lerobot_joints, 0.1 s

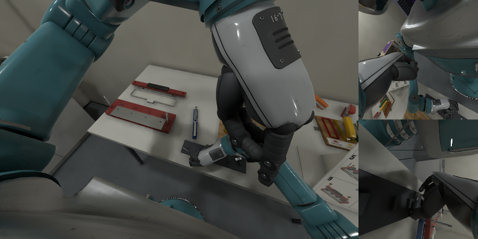R joints 39 24 -48 114 75 -77 -97, 370 15 8, 33 47 -82, -82 57 -1, 20, tips 17 23 107, 17 72 107, 7 43 75. L joints 110 17 -60 114 125 -80 -19, 274 -17 334, 0 0 -100, 57 82 0, 0, tips 26 -82 89, 21 -109 123, 6 -44 74. Torso joints 223. Base. Camera 173 24 488, 56 20 -80, 33 -94 0
{"right_j1.pos": 39.1, "right_j2.pos": 24.0, "right_j3.pos": -48.4, "right_j4.pos": 113.7, "right_j5.pos": 75.1, "right_j6.pos": -77.4, "right_j7.pos": -97.1, "right_grip.pos": 21, "right_thumb_x.pos": 16.5, "right_thumb_y.pos": 22.6, "right_thumb_z.pos": 106.6, "right_index_x.pos": 16.7, "right_index_y.pos": 71.9, "right_index_z.pos": 107.3, "right_middle_x.pos": 6.7, "right_middle_y.pos": 43.2, "right_middle_z.pos": 74.7, "left_j1.pos": 110.3, "left_j2.pos": 17.2, "left_j3.pos": -59.9, "left_j4.pos": 114.1, "left_j5.pos": 125.3, "left_j6.pos": -80.4, "left_j7.pos": -18.7, "left_grip.pos": 0, "left_thumb_x.pos": 26.2, "left_thumb_y.pos": -81.9, "left_thumb_z.pos": 89.3, "left_index_x.pos": 21.1, "left_index_y.pos": -109.1, "left_index_z.pos": 122.9, "left_middle_x.pos": 6.0, "left_middle_y.pos": -43.5, "left_middle_z.pos": 73.8, "t1.pos": 223.4, "forward.pos": 0.0, "left.pos": 0.0, "turn_left.pos": 0.0}

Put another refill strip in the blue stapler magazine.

{"right_j1.pos": 39.1, "right_j2.pos": 24.0, "right_j3.pos": -48.4, "right_j4.pos": 113.7, "right_j5.pos": 75.1, "right_j6.pos": -77.4, "right_j7.pos": -97.0, "right_grip.pos": 14, "right_thumb_x.pos": 17.6, "right_thumb_y.pos": 27.6, "right_thumb_z.pos": 106.7, "right_index_x.pos": 17.7, "right_index_y.pos": 66.9, "right_index_z.pos": 108.3, "right_middle_x.pos": 6.6, "right_middle_y.pos": 43.2, "right_middle_z.pos": 74.8, "left_j1.pos": 110.3, "left_j2.pos": 17.2, "left_j3.pos": -59.9, "left_j4.pos": 114.1, "left_j5.pos": 125.3, "left_j6.pos": -80.4, "left_j7.pos": -18.7, "left_grip.pos": 0, "left_thumb_x.pos": 26.3, "left_thumb_y.pos": -83.4, "left_thumb_z.pos": 87.0, "left_index_x.pos": 21.1, "left_index_y.pos": -108.5, "left_index_z.pos": 123.5, "left_middle_x.pos": 5.7, "left_middle_y.pos": -43.5, "left_middle_z.pos": 73.6, "t1.pos": 223.4, "forward.pos": -0.1, "left.pos": 0.0, "turn_left.pos": 0.0}
